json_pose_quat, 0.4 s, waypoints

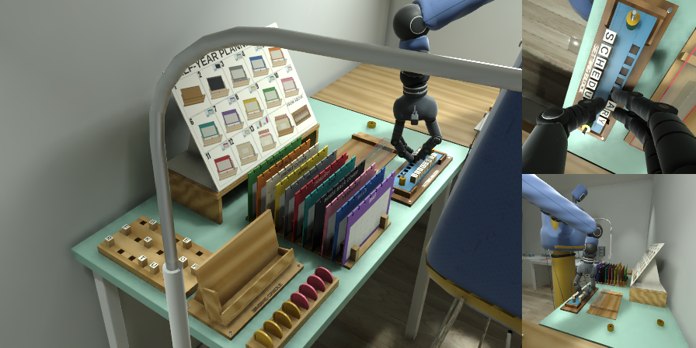R 492 -476 57, -13 -9 -99, 90 41 -15, 9, tips 0 -17 176, 15 13 177, -15 16 178. Base. Camera -74 765 856, 56 -61 -56, -74 -67 0
{"arm": {"position": [0.492, -0.476, 0.057], "rotation": [0.029, -0.537, -0.840, 0.072], "gripper": 0.009, "thumb": [0.000, -0.017, 0.176], "index": [0.015, 0.013, 0.177], "middle": [-0.015, 0.016, 0.178]}, "base": [0.000, 0.000, 0.000]}

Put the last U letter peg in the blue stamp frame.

{"arm": {"position": [0.491, -0.476, 0.056], "gripper": 0.015, "thumb": [0.000, -0.019, 0.176], "index": [0.015, 0.018, 0.178], "middle": [-0.015, 0.019, 0.178]}}
